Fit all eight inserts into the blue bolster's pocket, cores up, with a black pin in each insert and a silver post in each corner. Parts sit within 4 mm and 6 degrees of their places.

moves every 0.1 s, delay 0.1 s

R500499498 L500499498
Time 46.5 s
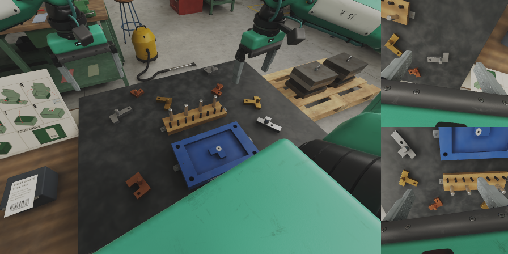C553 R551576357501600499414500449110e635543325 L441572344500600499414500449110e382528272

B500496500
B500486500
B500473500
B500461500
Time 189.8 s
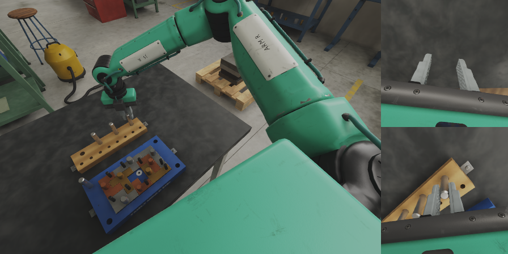C553 R442627357500600500598500518015e527533358 L369608290500600501551501414045e349556198

R502479499
R503478498
R506482496
R513486489
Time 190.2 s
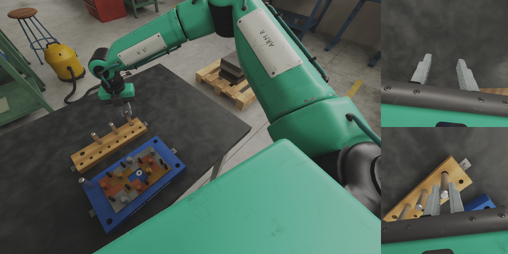C553 R442620357500600500598500519015e529529358 L369608290500600501551501414045e349556198

R521489481
R529491474
R535493469
R537495467e523485499
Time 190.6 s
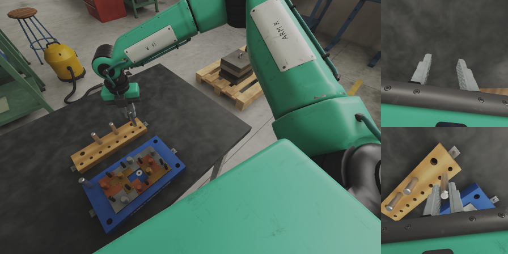C553 R450615349500600500598500518015e537524358 L369609290500600501551501414045e349556198

R537496466
R537497465
R538498466
R538499466
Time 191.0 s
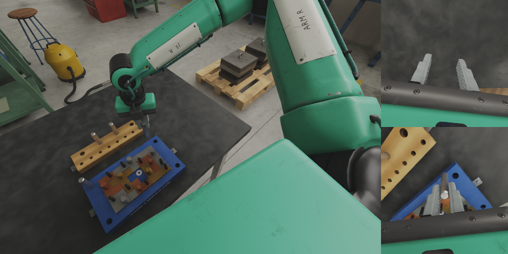C553 R466614334499600500598501518015e547518358 L369608290500600501551501414045e349556198

R538499466e517491497
R536500467
R534501469
R529503473
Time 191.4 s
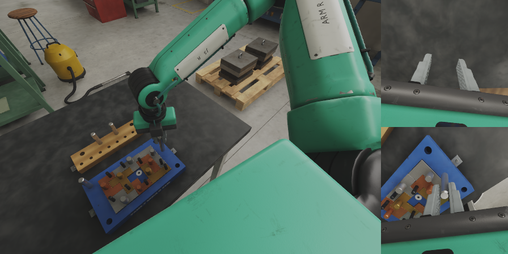C553 R482614320499600500598501518015e555514356 L369609290500600501551501414045e349556198

R524504479
R517506485
R511507490e497501500
R506504495
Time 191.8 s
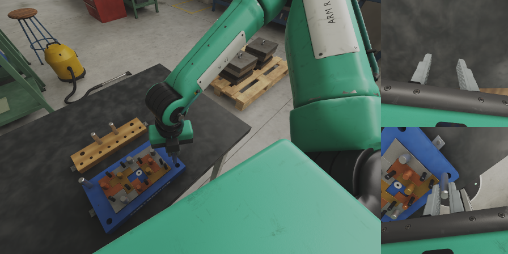C553 R492616310500600500598500518015e558514357 L369609290500600501551501414045e348556199

hold
hold
R501500500
R501501499
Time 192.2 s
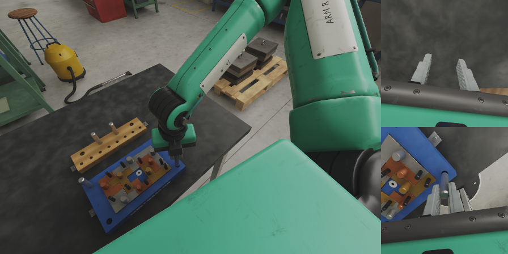C553 R494617309500600500598500518015e557513356 L369608290500600501551501414045e349556199

R501502499
R501503499
R501503500
R501503500
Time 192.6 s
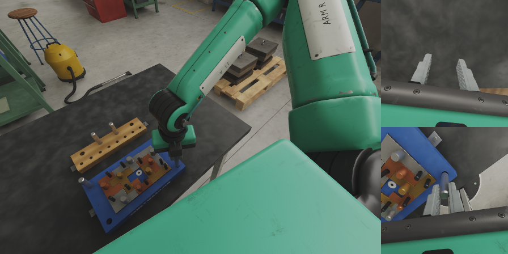C553 R493619309500600500598500518015e557514357 L369608290500600501551501414045e349556199

R501503499
R502504499
R501504499
R501504500
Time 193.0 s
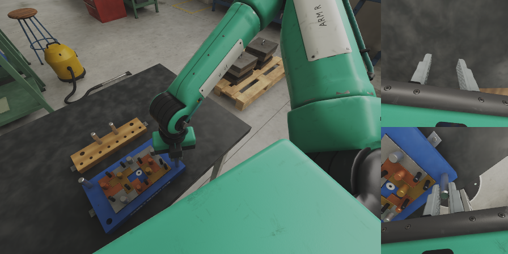C553 R494621309500600500598500518015e556516357 L369608290500600501551501414045e349556199

R501504500
R501504499
R501503499
R501503499
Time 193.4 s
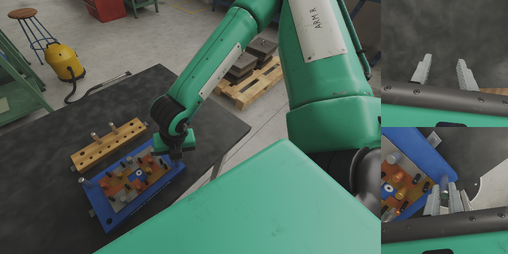C553 R493623309500600500598500518015e555517358 L369608290500600501551501414045e349556199

R501504499
R501504499
R501503500
hold
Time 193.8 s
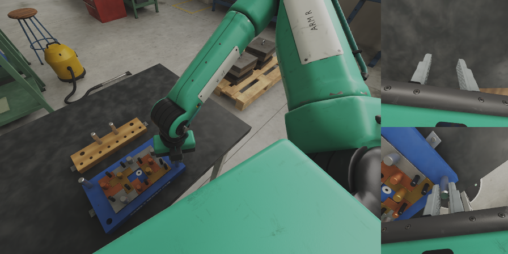C553 R493625309500600500598500518015e554519358 L369608290500600501551501414045e349556198

R502500499
hold
hold
R501501499500500500513
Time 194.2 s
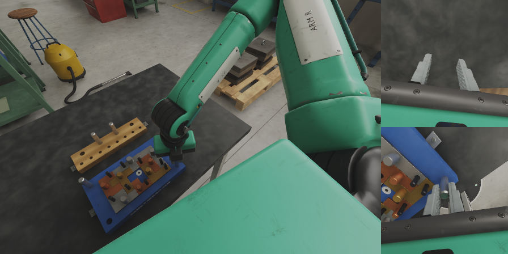C553 R494625309500600500598500518015e554519359 L369608290500600501551501414045e349556199

hold
hold
hold
R501497500
R502489500
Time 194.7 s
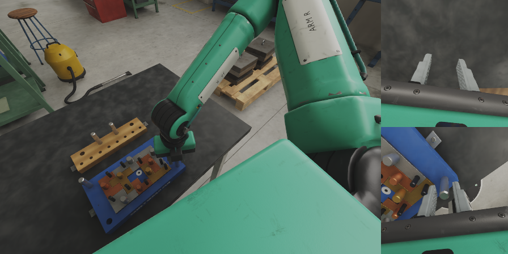C553 R493625309500600500598500518028e553519359 L369608290500600501551501414045e349556199

R501481499e508487495
R499480500e507486494
R496484503500500500506e505491496
R486488509e498495498
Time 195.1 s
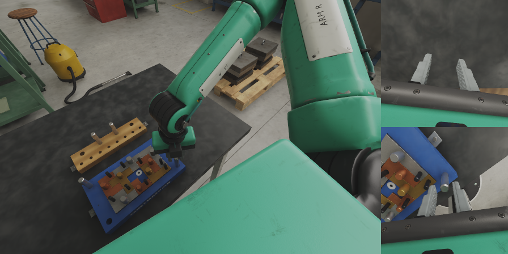C553 R493619309500600500598500518028e556514357 L369608290500600501551501414045e348556199

R476491514
R466494519
R460495522
R457496524
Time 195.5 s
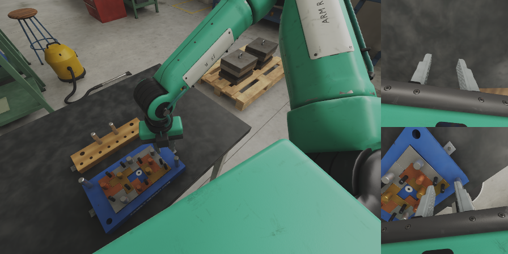C553 R483615315500600500598500518034e552513356 L369609290500600501551501414045e348556199

R457498524
R457499525e471508499
R457499525
R457500524
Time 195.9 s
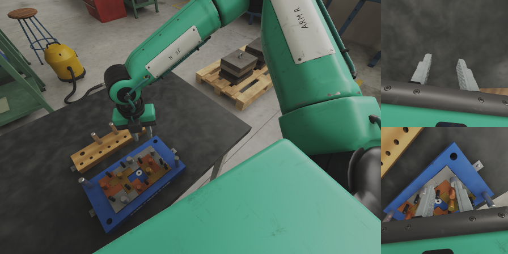C553 R463614326500600500598500518034e541517356 L369608290500600501551501414045e349556198

R457501524
R458502524
R460503523
R466504520
